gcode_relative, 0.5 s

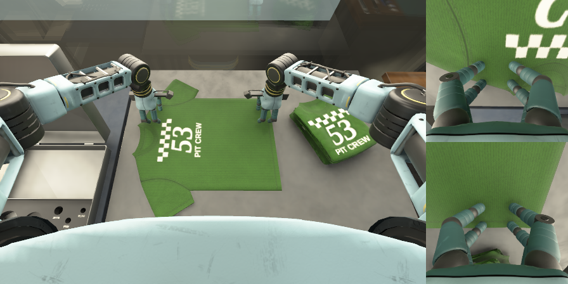R 542 -191 16, 0 0 -100, 100 1 0, 38, tips 19 -27 131, 19 27 131, -19 26 131, -19 -27 131. L 539 219 16, 0 0 -100, -100 0 0, 38, tips 19 27 131, 19 -27 131, -19 -27 131, -19 27 131. Base. Head 0 64. Camera 116 0 658, 43 0 -90, 0 -100 0

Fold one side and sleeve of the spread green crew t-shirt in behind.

T1 G91 G1 X0.0 Y0.0 Z0.0 A0.0 B0.0 C0.0 S0.0
T1 M100 (thumb) 0.0 17.7 -5.6
T1 M100 (index) 0.0 -26.0 -8.8
T1 M100 (middle) 0.0 -26.2 -9.7
T1 M100 (ring) 0.0 26.1 -8.9
T2 G91 G1 X0.8 Y0.1 Z-1.9 A0.0 B0.0 C0.0 S0.0
T2 M100 (thumb) 0.0 -19.0 -5.6
T2 M100 (index) 0.0 27.1 -9.8
T2 M100 (middle) 0.0 26.6 -9.8
T2 M100 (ring) 0.0 -26.7 -9.7
